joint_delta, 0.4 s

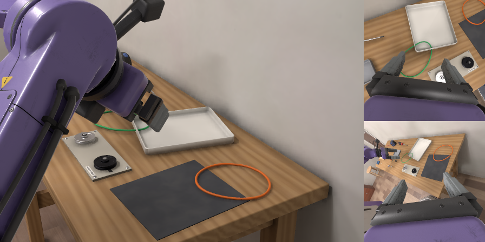R joints 155 106 61 136 90 85 -9, 394 -253 296, 51 62 -60, 53 -77 -35, 94. L joints 109 75 70 116 72 57 -10, 553 259 123, 52 -33 -79, -59 -81 -5, 94. Torso joints 668. Camera 189 -762 522, 45 79 -43, 87 -50 -1

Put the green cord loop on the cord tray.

R499503499502499499499500 L374411547447487459521500 T502
